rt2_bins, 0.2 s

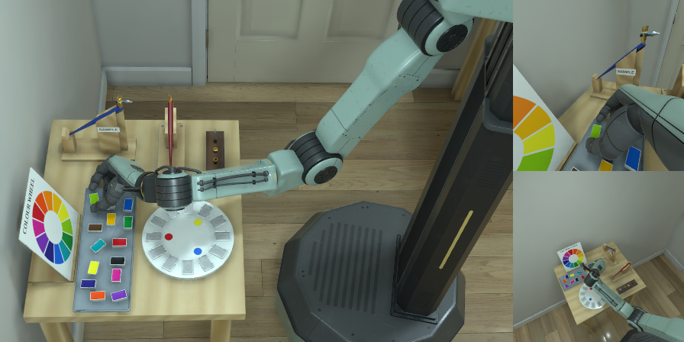R 726 267 21, 60 25 -76, 38 -93 0, 23, tips 21 27 149, 20 85 150, 8 53 90, -13 48 79. Camera 279 1141 1460, 6 -58 -81, -98 -18 6

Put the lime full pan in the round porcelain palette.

0 128 128 128 128 128 128 202 128 128 128 128 128 128 128 128 128 128 128 128
